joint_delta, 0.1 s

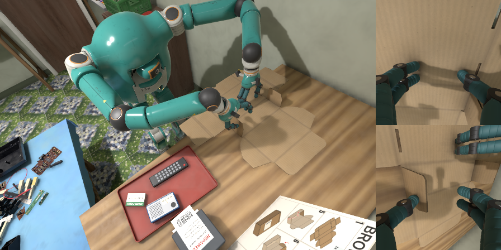R joints 103 23 -58 64 86 -65 -33, 601 157 902, 12 57 -82, -6 82 56, 61, tips 0 -40 145, 12 38 147, -12 38 147. L joints 89 81 -67 106 -94 76 136, 527 300 840, 14 -2 -99, 3 100 -2, 60, tips 0 39 145, 12 -37 146, -12 -38 147. Torso joints 402. Base. Camera 883 -214 1523, -53 25 -81, 60 78 -16

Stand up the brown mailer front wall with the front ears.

R528456481442495496502499t500501500i500500500m500500500 L496498496501491497503501t500500501i500499502m500500500 B500500500
